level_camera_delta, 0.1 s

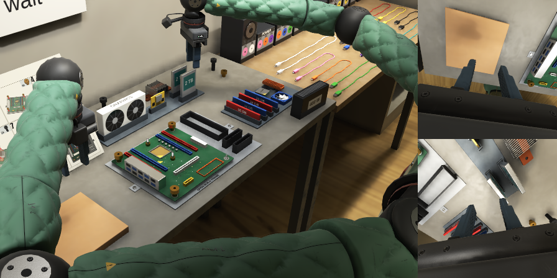R -29 667 1396, -1 100 0, -40 0 92, 44. L -273 648 819, 1 100 0, 65 -1 76, 42. Camera 823, 2 57 82, 100 -3 0

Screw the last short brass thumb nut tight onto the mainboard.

R527508547500466500500 L500500500
